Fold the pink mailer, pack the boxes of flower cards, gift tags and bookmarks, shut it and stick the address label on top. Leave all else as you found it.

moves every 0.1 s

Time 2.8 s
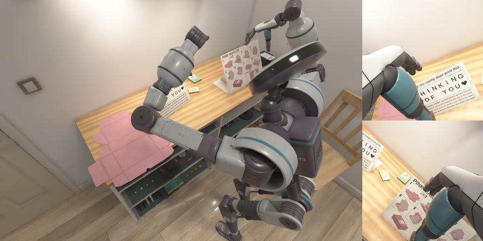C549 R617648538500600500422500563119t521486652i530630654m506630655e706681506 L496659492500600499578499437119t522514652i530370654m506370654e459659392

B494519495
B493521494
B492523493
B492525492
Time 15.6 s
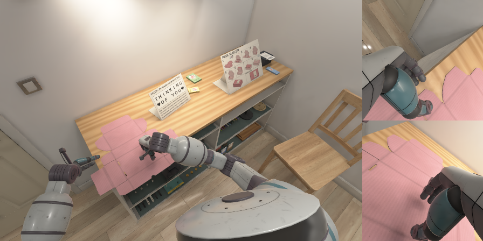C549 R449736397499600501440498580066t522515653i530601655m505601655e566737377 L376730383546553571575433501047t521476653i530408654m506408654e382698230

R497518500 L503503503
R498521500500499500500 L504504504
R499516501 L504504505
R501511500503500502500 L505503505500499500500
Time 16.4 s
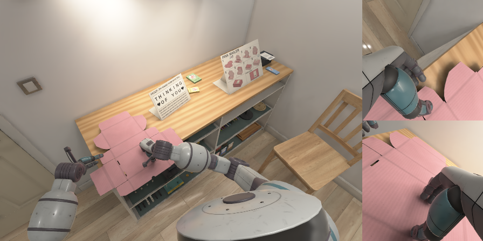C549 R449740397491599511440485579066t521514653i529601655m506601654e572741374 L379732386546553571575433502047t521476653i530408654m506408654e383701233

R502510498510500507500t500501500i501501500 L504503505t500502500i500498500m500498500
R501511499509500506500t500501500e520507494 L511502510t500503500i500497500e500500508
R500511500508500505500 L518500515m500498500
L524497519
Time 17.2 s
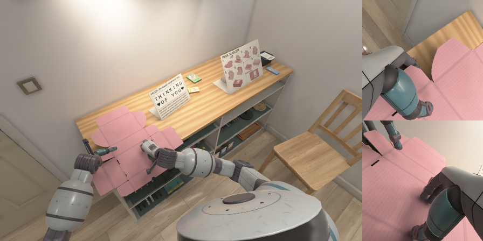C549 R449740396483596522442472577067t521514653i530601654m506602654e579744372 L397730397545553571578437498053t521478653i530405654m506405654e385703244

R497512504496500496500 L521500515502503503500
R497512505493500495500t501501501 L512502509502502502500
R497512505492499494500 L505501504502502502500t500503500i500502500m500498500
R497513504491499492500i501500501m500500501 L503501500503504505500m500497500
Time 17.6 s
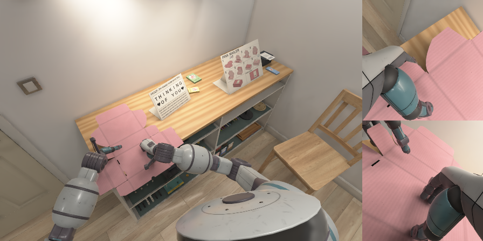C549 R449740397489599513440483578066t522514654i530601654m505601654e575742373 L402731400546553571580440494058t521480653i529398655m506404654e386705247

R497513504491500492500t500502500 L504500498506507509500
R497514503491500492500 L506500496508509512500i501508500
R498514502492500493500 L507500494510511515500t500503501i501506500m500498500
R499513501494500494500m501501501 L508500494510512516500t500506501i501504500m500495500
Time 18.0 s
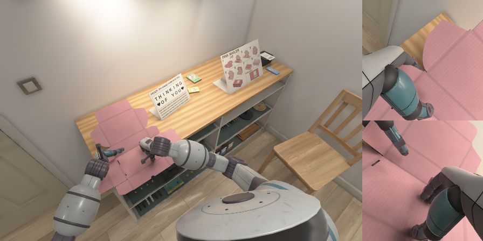C549 R448741398496600504440495580066t522514654i530601655m505601654e569740375 L404731398545553571587457477064t521483653i530397655m506400655e386706241

L508501493510512516500t500505500m500495499e498501478
L507501493511512515500m500496499e498500478
Rt499503500 L507502492511512515500m500499500
Rm500501501 L507503492511512516500m500501500
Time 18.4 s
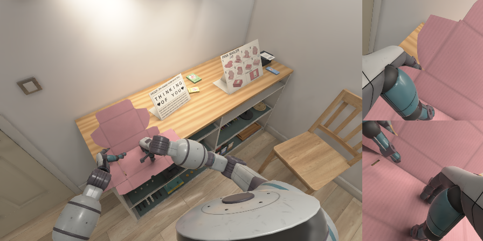C549 R448741398498600502440497580066t522514654i530601655m506601655e568740375 L406732394545553571589480458071t521487653i530395655m506395654e386707232

L507504493510511516500
Rt499503499 L505508495510510517500i501507500
R500512500499499499500 L503511497510509518500i501508499
Ri501500499 L502514499510508518500
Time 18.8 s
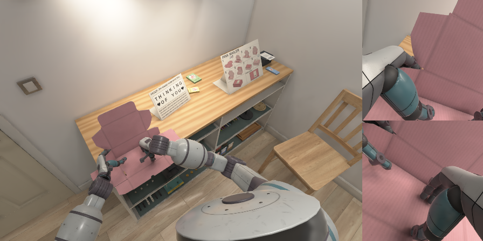C549 R448741398498600502440498580066t522515653i530602655m505601655e568740375 L407735392541554573584508446070t521487653i530396654m506396654e387710225

Ri500500499m501501500 L502515499510507518500e512520489
L502516499510506519500e514523490
L501516499510506519500i500506501e517526490
R500511500t499503501 L501515499508506516500e518527492
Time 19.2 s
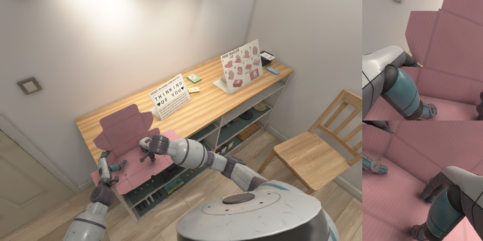C549 R448741397499600501440499580066t521516652i530601654m506602654e567739375 L406739391534553577574536443068t529485653i530398654m506396654e392718221

Rt499502501 L501516501506505514500e518526494
Rm500499500 L501515502504502509500t489503500e514520497
Rt500500501 Lt487505500e509513500
Rt500499501 L501513505500500504500t482506500
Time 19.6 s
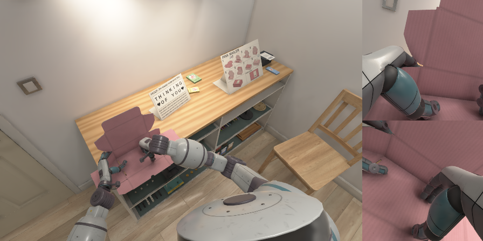C549 R448741397499600500439499580064t521517653i530601654m506602655e567739375 L406739390533552579569543443065t535483653i529398654m506396654e396723219

Rm500498500 Lt479507500
R500510501t500498500 Lt477508500i502504501
R501500497t501497500 Lt475509499
R503489492503500502500 L501514505500500506500t477510499
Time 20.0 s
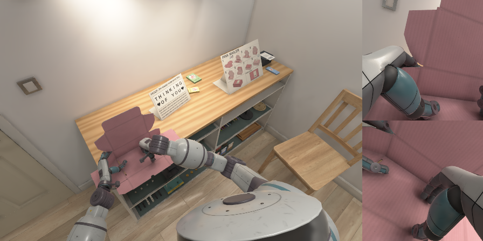C549 R449740396499600500439499580065t521516653i530601654m506601655e567739375 L406739390534551579570543442066t534483653i530398655m506396654e396723219

R504482481508500506500e508502499 Lt475511499
R505482470514500510500e516507495 L502514503500499507500t473511499
R506489457520500514500m500501500e524516485 L502514503500499507500t469512498
R507494450525500518500e530522477 L502514503500500507500t467512497
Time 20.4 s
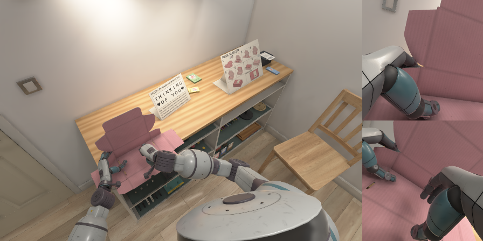C549 R451733383483596523442472577066t521515653i530601654m506601655e573742373 L406739390533551580569544443065t534483653i529398655m506396654e396724218

R507499450526500520500e533523475 L501514504500500507500t467514497i502503500
R507503454526500520500e533516480 Lt465515496
R505510461525500519500e532514479 Lt464516496i502502499
R504518467524500519500e531515476 Lt463517495
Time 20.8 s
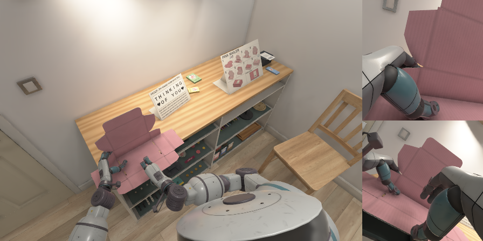C549 R453733365460573555456432559067t521515653i530602654m506602655e586750363 L407739390533550580570544443065t533483653i529400655m506396654e397724219

R502522473522500517500e526515475 Lt463517495
R499523481521500515500e518511480 Lt462518495i503500500
R492519493516500512500e507505489 Lt461519494i503499500
R484514507510500508500e496501499 Lt480509499i502500500
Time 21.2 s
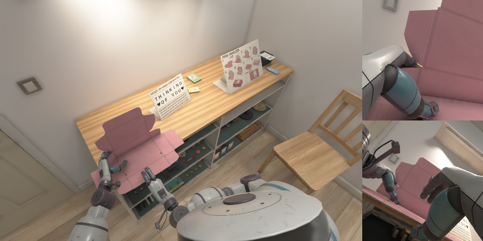C549 R452739359448547571472412538067t521514653i530602654m506602655e594755355 L407739390533550580570543443065t532483653i529399654m506396654e397724219

R480507516505500505500 Lt487505500i501503500m500501500
R481503517 Lt489499500i501506500m500503500
R485492513497499502500 Lt488496500i501510500m500504500
R488478509490499502500e486499505 L500513504t487500500i501507500m500502500
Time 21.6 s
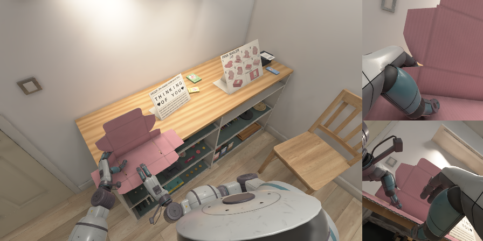C549 R444737365446545571476411538067t521514653i530602654m506602655e589755357 L407740390532552579568545443057t536478652i529401654m506399654e396724218

R490469510484499503500e483498506 Lt486504501i501504500m500499500
R490467518481498503500t500502500e483495509 Lt486508501i500501500
R487471525479498503500e484492512 Lt485510501i500501500m500498500
R484477531479497503500t502509500e484490515 Lt485512501i501500500
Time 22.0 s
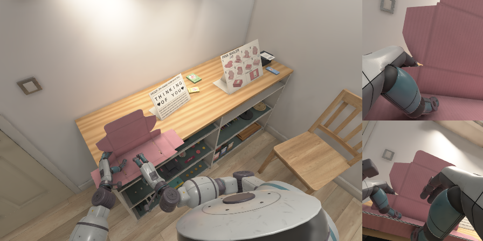C549 R440726371442560555478424561074t518507653i530602654m506602655e583753360 L407740391531552580568547443056t536475652i529401654m506398654e397725219

R482486534480496503500t503511500e487489515 Lt485513501i501500500
R481496535482496503500t505512500e492490514 Lm500499500
R483501531485497504500t505513500e495491512 Lt485514501
R485506527487497503500t506514500
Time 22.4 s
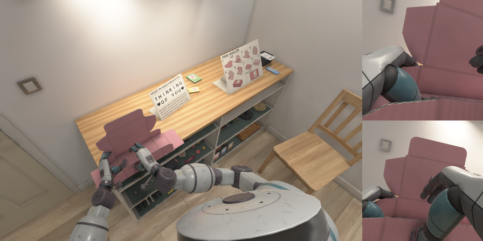C549 R433724383437569535477440576070t520511653i530602654m506602655e578748366 L407740391531552579568547443057t536475652i529400654m506397654e397725219

R489507520491498502500t505514500
hold
Rt501511500
Rt500508500 Li500501500
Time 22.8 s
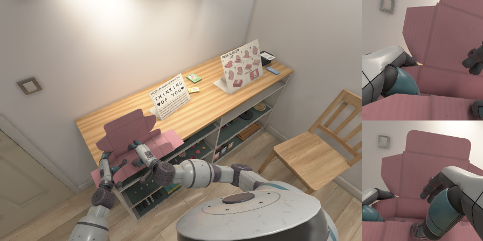C549 R431725386435570530476444579062t524519653i530602654m506602655e578747368 L407740391532552579568547443057t536475652i529399654m506397654e397725219

Rt499506500
Ri500499501m500499500
R503497502505502499500t498499500i500503501m500503500 L499511501
R510487500509504498500t498494500i500506500m500506500 L499512501499499502500
R520479498511504498500t498487500i500509500m500510500e508495505 L499513501498499501500
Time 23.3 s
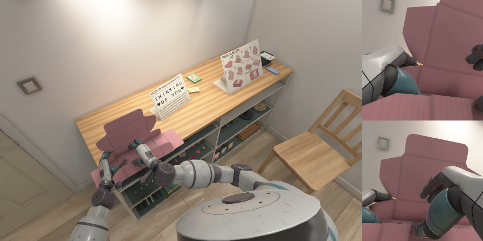C549 R433722386437569535477440577065t523519654i530604655m506604655e578747368 L407740391532552580568546443057t537475652i529399654m506397654e397725219

R528477498510503498500t499484500i500509500m500510500e516492508 L499513502498499500500
R532482508503500498500e529487513 L499514502498499500500t484515501
R533490520494496499500e541481517 L499514502497499500500
R536496533485491500500e556471523 L499514502
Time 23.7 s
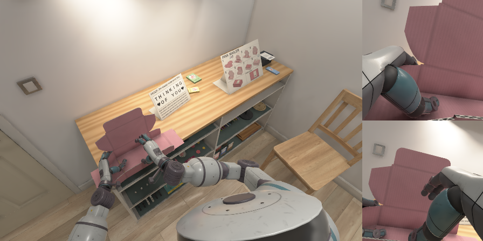C549 R446714389438568539476437574090t522503654i530613655m506614655e589742373 L407741391534551579569543442057t537475652i530399654m506397654e396723219

R539500541479488500500e567461525
R540501545476487500500e572451524 L500514501
R540502547475487500500e570444520
R537508548475488501500e563443515
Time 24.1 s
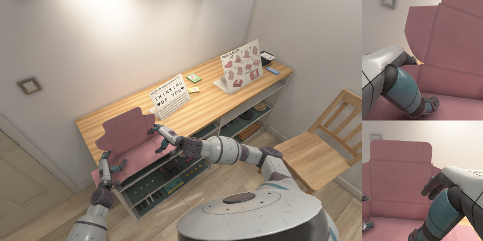C549 R461714404434575505462461584091t522502654i530613655m506614655e616724382 L406741391534552578569542442057t537476652i530399654m506397654e395722219

R532513549476488501500e553441514
R527518548479489501500e538447512
R522520547482491501500e524459510
R517524544483493501500
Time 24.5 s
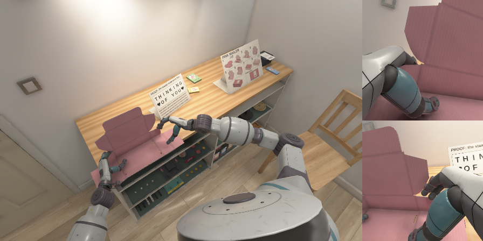C549 R473720421435571473449486585091t522502654i530613655m506614655e632703387 L406741391534552578569542442057t537476652i530399654m506397654e395722220

R512526543485493501500
R505528539488494501500
R493529530493497500500
R482526517497499500500
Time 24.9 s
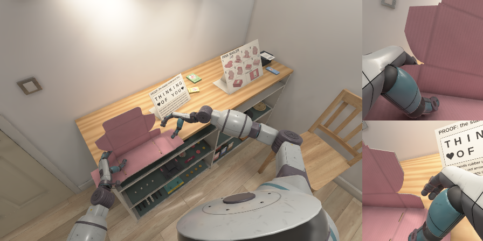C549 R475731435437564456442499581091t522502654i530613655m506614655e628703389 L406741391534552578569542442057t537476652i530399654m506397654e395722219

R476518502
R477510490
R482504483
R492502479
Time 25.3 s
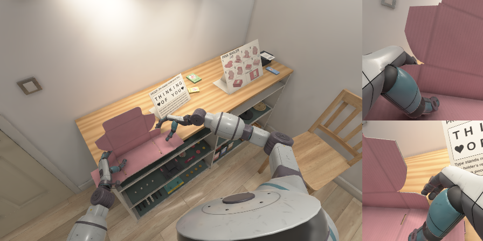C549 R467735432438564455442500581091t522502654i530613655m506614655e622707390 L406741391534552578569542442057t537476652i530399654m506397654e395722220

R503501475e513495496
R506500471
R499499469
R488501469i500499500
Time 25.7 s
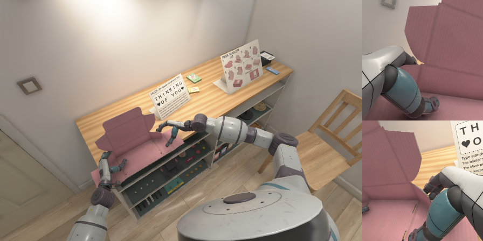C549 R468734421437564456442499582092t522502654i530615655m506614655e627706388 L407741391534552578569542442057t537475652i529399654m506397654e395722220

R477501474
R472501479
R472502483
R479502488i501499500
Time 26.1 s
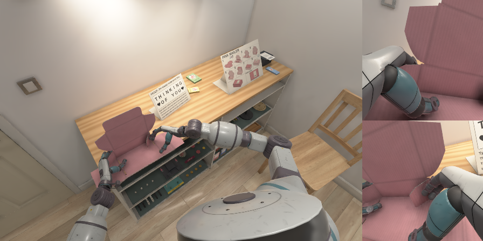C549 R459734411437564456442500582091t522502654i529614655m506614655e620712388 L406741391534552578569542442057t537476652i529399654m506397654e395722220

R488501495
hold
hold
Ri500501500
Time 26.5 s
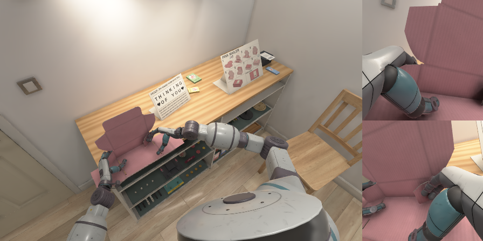C549 R456734409437564456442500581090t522502654i530612655m506614655e617713388 L406741391534552578569542442057t537476652i529399654m506397654e395722220

hold
Ri500502500
R498503503
hold
Ri500502499
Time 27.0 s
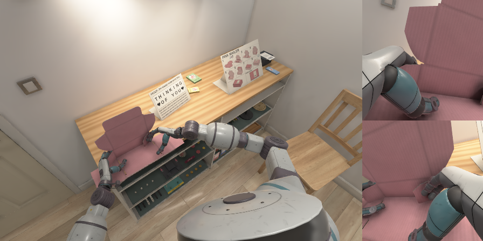C549 R456735409437564456442499581091t522502654i530614654m506614655e617714388 L406741391534552578569542442057t537476652i529399654m506397654e395722220

hold
hold
R501502503m499501500
R512502511
R525502520e522483501
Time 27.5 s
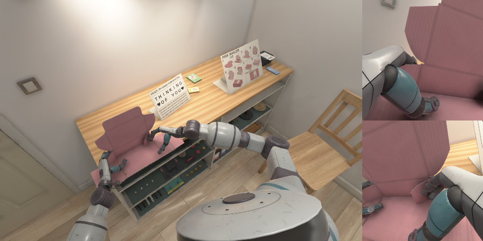C549 R459735412438564456442499581091t522502654i530614654m505614655e619713388 L406741391534552578569542442058t537476652i529399654m506397654e395722220

R538501527501500500500e533476499
R545499527502500502500i500500501e539475495
R548498522504500504500i500499501e544475489
R547498513506500505500m501500500
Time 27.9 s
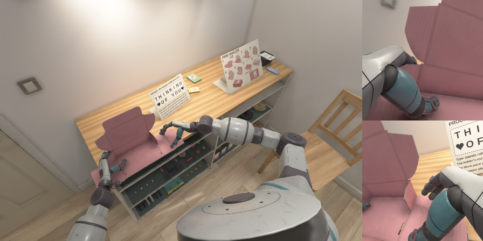C549 R478734421435564459442493581091t522502654i530614655m505614655e634703386 L406741391534552578569542442058t537476652i529399654m506397654e395722219

R539502498509500506500
R528508483510500507500
R508509475508499506500
R491507476504499504500
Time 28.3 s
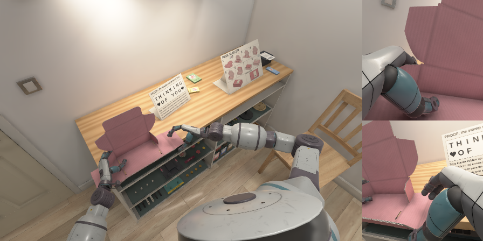C549 R487735415430563467443478579091t522502654i530614655m506614655e649697379 L406741391534552578569542442057t537475652i529399654m506397654e395722220

R478503485500500501500
R473499495496500497500
R470495510492500494500
R469493518489500492500
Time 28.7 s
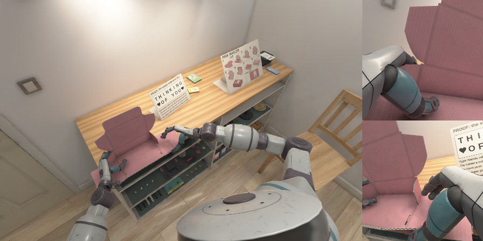C549 R476734414432564463443486581092t522502654i530614655m506614655e640705381 L406741391534552578570542442057t537476652i529399654m506397654e395722220

R467495513489500492500e461506521
R465497501491500493500
R466500489
R468501483498500498500
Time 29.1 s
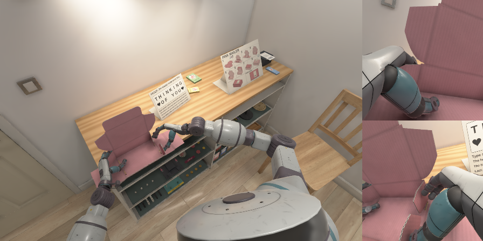C549 R463732413438564455441500581092t520502653i530614655m506614655e625709388 L406741391534552578569542442057t537476652i529399654m506397654e395722220

R471502481t501502500i500499500m500499500
R477502484t501506500i500497500m500498499
R496502498501501500500t501508501i500496501m500497500
R518501514t501505500i500497500
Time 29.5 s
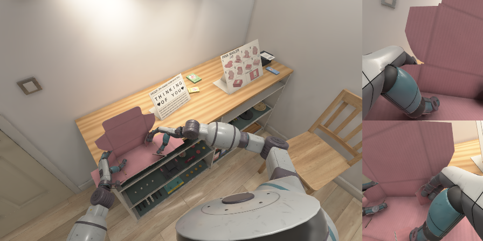C549 R458732409438565456442500581082t521509654i530610655m506612654e618714388 L406741391534552578570542442058t538476652i529399654m506397654e395722220

R536500525500502501500t501500500i500500499e533479497
R545500525499503501500t500502500i500498500m500497500
R550503515499509501500t500510500i500492500m500494500
R552507502499515502500t500516499i500489500m500492499
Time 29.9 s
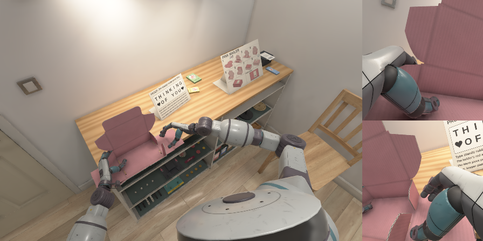C549 R477732417433564461449500586070t522515654i530604655m506607654e634705385 L406741391534552578570542442057t538476652i529399654m506397654e395722219

R549512489499518502500t500497500i500501500m500499500e553482473
R544513481499518502500t500490500i500506500e547479475
R536515474499518502500e538484476
R531519468499517502500e531491477
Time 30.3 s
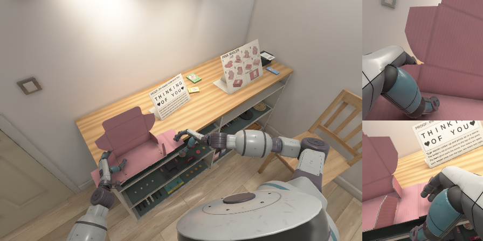C549 R494737409423561479473499596078t522509654i530608655m506607654e654698374 L406741391534552578570542442057t538476652i529399654m506397654e395722219

R526518467499516502500e523497479
R522516470499514502500e517503480
R515515478498510501500
R506507490m499500500
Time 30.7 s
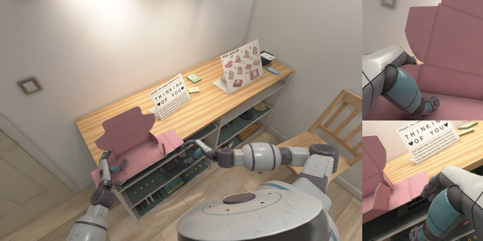C549 R503742399419559492490500599079t522508654i530608655m506608655e662698366 L406741391534552578570542442057t538476652i529399654m506397654e395722220

hold
R499502502
hold
R499507501
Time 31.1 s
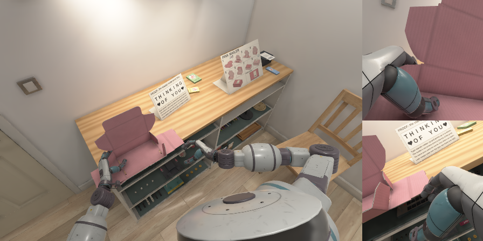C549 R503742399419559492490500599079t522508654i530608655m506608655e662698366 L406741391534552578570542442057t538476652i529399654m506397654e395722219

R497518499 L500513501500499504500
R493526499500499500500 L500514501500499505500
R488526499 L501514501500499505500
R481520501500499500500 L501514501501499505500
